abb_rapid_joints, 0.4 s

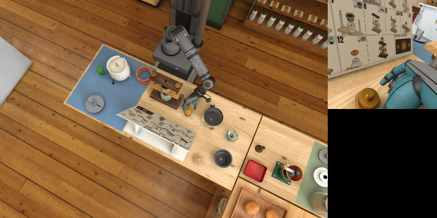R joints -37 31 24 83 -60 76 147, 463 331 60, 41 23 -88, 50 -86 1, 35, tips 13 5 105, 13 70 105, 5 37 63. Torso joints 374. Base. Camera 848 397 1346, -23 -15 -96, -46 89 -3
MoveAbsJ [-37.2,30.8,23.9,83.5,-60.2,75.5,147.5], vmax, fine, tool0;
g_MoveTo 35.3;
Set_thumb [12.8,5.3,104.9];
Set_index [13.0,69.9,105.5];
Set_middle [5.1,36.5,62.6];
Set_torso [374.1];
Set_base [0.0,0.0,0.0];

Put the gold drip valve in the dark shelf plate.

MoveAbsJ [-37.7,34.2,22.8,82.2,-61.7,73.8,148.8], vmax, fine, tool0;
g_MoveTo 34.1;
Set_thumb [12.8,7.2,104.6];
Set_index [12.3,72.4,105.7];
Set_middle [5.1,36.5,61.6];
Set_base [0.0,-0.2,0.0];
